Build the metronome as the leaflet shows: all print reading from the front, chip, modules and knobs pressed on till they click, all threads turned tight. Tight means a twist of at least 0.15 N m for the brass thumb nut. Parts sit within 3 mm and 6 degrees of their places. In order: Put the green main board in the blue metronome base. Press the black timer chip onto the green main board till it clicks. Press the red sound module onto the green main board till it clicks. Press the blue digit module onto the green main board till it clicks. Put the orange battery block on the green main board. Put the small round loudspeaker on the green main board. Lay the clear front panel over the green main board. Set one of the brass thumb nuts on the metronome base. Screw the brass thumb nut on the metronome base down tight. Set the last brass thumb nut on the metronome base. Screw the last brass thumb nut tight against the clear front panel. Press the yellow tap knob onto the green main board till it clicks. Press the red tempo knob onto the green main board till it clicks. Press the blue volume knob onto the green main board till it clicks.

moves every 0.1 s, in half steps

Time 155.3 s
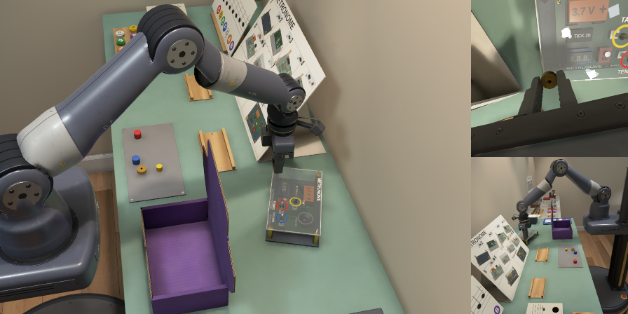C546 R532752486499600500499500400024e476638454

R500496500503604501500
R500496500504604499500
R500496500504604499500
R500496500503604498500
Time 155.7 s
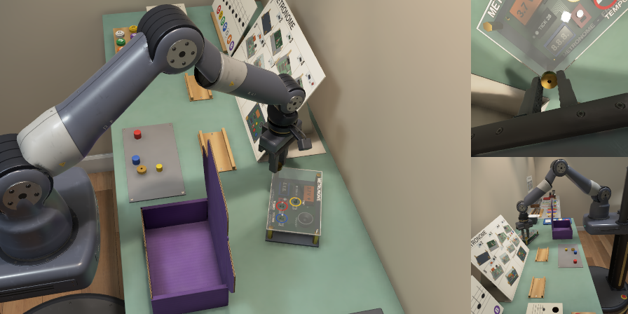C546 R532752486499600500429499430024e476638454

R500496500503604498500
R500496500503606498500
R500496500503604498500
R500496500502580499500
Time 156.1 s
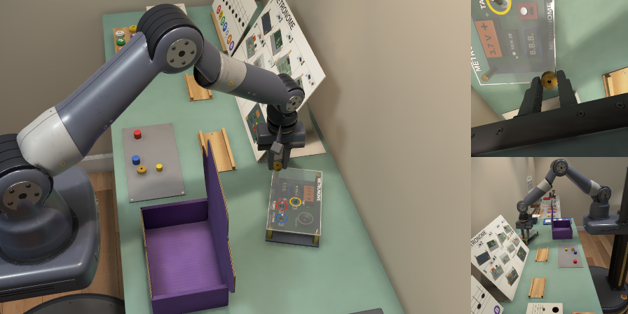C546 R532752486500600500400500498024e476637454

R500496500502540499500
hold
hold
R499496498502500499510
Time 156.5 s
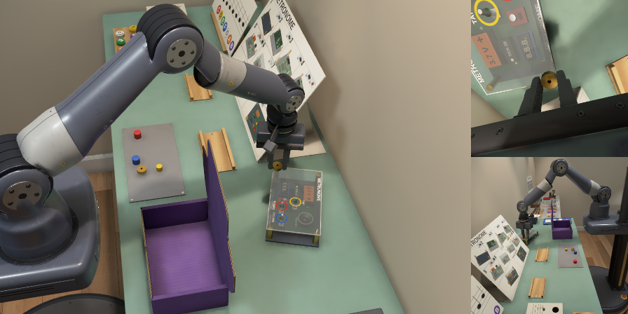C546 R532752486500600500400500509024e476637454

R499496498502500499507
hold
hold
R499498498500492500500
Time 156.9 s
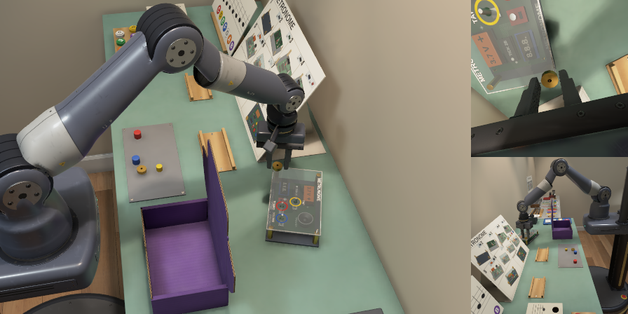C546 R532752486500600501400500508031e476637454

R499498498500456500500
R496500498499416498500
R496500498499400498500
R499498498499396498500
